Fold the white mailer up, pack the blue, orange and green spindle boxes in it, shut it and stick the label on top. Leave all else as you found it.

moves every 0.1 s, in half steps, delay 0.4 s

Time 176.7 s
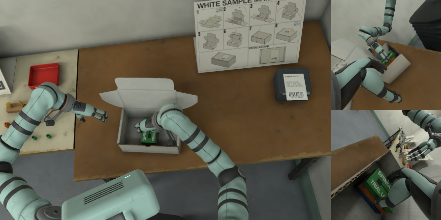C564 R460778361501599517400500508049t513512605i518573605m504574605e531764309 L410760366509600500400509504070t513502605i518419606m503420605e343734311

Rt500499500i500501500m500501500
Rt500499500i500501500m500502500
Rt500499500i500502500m500502500
Rt500498500i500502500m500503500
Rt500490500i500507500m500507500
Rt500488500i500508500m500508500
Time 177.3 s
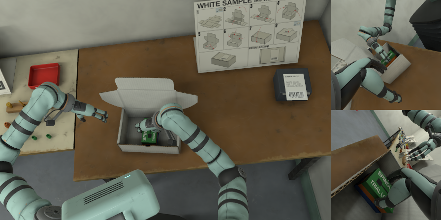C564 R460778361501599517400500508052t512510605i518575605m504575605e531764309 L410760366509600500400509504070t513502605i518419606m503420605e343735311

Ri500505500m500504500
Rt500496500i500499500m500499500
Ri500497500m500497500
hold
R502486497
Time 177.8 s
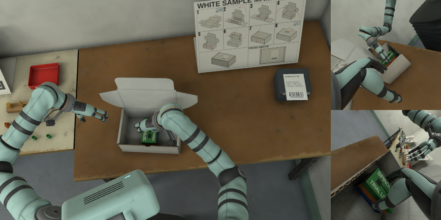C564 R460778361501599517400500508068t512501605i518582605m504582605e531764309 L410760366509600500400509504070t513502605i518419606m503420605e343735311

R502464497
R504442498e500474520
R511430498e505466523
R534436497498500503500e524468517
R572460495494502505500e551484497
R601482493491502506500e570496481
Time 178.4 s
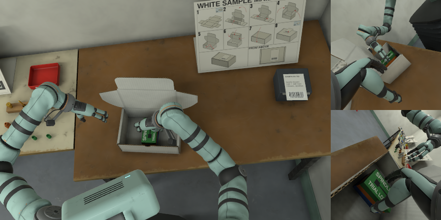C564 R460775361501598517400500508071t512497605i518581605m504581605e531762310 L410760366509600500400509504070t513502605i518419606m503420605e343735311

R611488493488502506500e575496475
R611490493488502506500e571494472
R609490492488500506500e568490470
R609490492488500506500e564486469 L500498497
R611490493489502505500e559484469
